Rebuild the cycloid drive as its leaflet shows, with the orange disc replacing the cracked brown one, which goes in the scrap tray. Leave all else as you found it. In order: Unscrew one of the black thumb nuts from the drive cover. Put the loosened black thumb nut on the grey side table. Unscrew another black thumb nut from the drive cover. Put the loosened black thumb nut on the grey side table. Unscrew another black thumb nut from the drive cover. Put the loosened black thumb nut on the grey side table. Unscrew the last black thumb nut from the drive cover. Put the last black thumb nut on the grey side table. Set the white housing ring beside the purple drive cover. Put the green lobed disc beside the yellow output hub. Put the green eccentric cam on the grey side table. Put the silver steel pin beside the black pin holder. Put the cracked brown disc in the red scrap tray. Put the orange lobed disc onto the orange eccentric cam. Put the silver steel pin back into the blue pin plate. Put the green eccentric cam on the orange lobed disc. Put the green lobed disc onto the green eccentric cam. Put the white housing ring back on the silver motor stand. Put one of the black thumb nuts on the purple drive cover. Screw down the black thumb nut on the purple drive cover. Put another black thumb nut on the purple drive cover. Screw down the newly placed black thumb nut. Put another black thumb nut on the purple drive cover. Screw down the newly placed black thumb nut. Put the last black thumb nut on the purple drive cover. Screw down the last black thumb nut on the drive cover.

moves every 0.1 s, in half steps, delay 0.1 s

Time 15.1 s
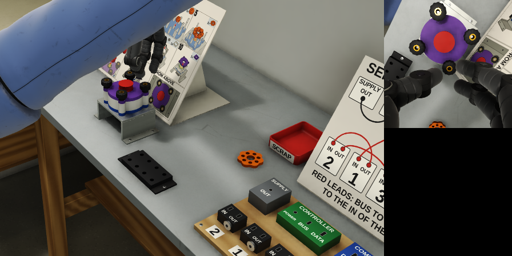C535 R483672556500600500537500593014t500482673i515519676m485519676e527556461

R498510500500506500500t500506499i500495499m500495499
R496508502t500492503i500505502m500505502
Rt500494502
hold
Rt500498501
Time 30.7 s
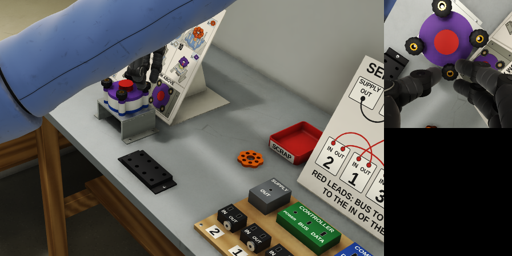C535 R483678556500600500537500593016t500480676i515519678m485519678e532565462

R496502500500504500500t500504500i500495500m500495500e494486497
R496500500500494500500t500501500i500499500m500499500e492482497
R496500500500476500500t500503499i500498499m500497499e492484497
R498500500500442500500
R500500498500416500500t500504499i500496499m500496499e495488495
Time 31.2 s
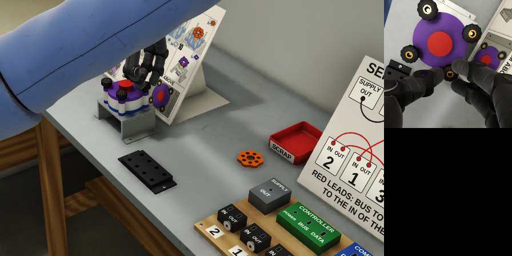C535 R483678556500600500544500590009t500483676i515514678m485515678e529560462

R500498500500406500500
R500500500500406500500e492486497
R498500500500408500500t500504499m500497499
R498500500500410498500
R500500500500412498500i500497499m500497499
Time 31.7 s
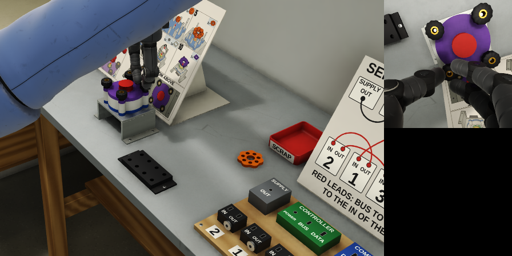C535 R484678556500600500463500593005t500485676i515513678m485513678e527556462

R500500502500410500500t500505498i500496499m500496499
R498502502500406500500
R498502502500404500500t500506498i500495498m500495498
R498500502500402498500t500506498i500494498m500495498e492488503
R498500502500402498500
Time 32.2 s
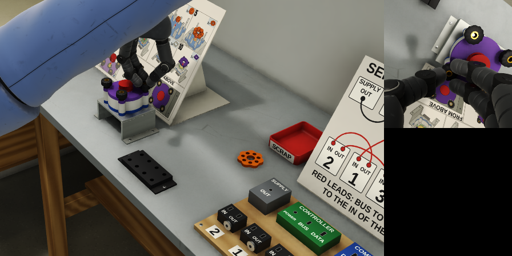C535 R484678556499600500405499531003t500487675i515512678m485512678e525554462

R498502502500404498500t500506497i500493497m500494497e487484505
R498502502500404500500t500503499m500495498
R498502504500402500500t500502499i500495498m500496498e487486505
R498502504500402500500t500503499i500494498m500495498
R496502503500402498500t500504499e485484504
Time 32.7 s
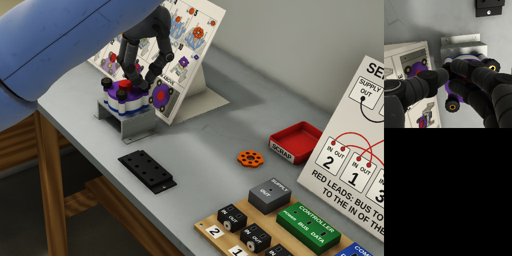C535 R484678557500600500418500443000t500490674i515513678m485512677e521548463

R496502503500402498500t500504498i500493497
R496502503500402500500e485482504
R496502503500404500500
R494502503502404500500t500504498i500492497m500494497e486482502
R494500503502402500500t500505498m500493497
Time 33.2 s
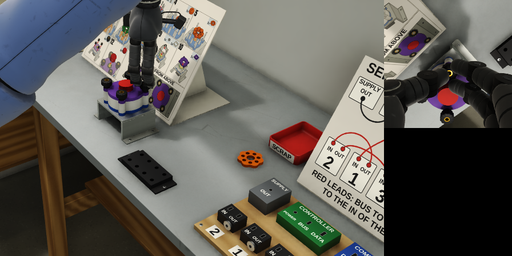C535 R484678557500600499495499400000t500490674i515513678m485512677e516542464

R494500501502402498500
R494500501502402498500e482482502
R494500501500402500500
R492502501500402500500
R492502499500402500500e484484502
